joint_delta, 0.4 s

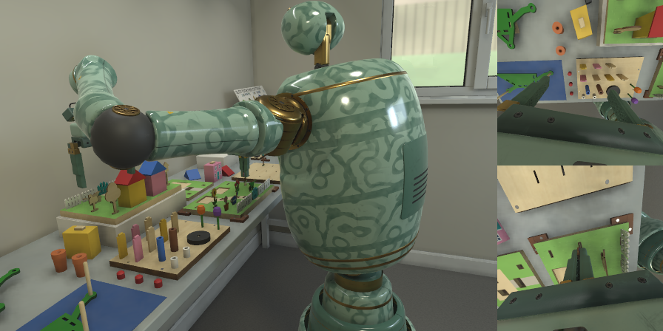R joints 105 36 -103 105 118 -94 -8, 496 -150 48, 0 0 -100, -97 -26 0, 3. L joints 131 84 -100 113 150 -135 80, 404 439 207, 0 0 -100, 0 -100 0, 110. Torso joints 242. Base. Camera -338 862 420, 61 -75 -25, -79 -62 -5

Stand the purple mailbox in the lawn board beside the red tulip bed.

R490498499497487507497497 B500500500
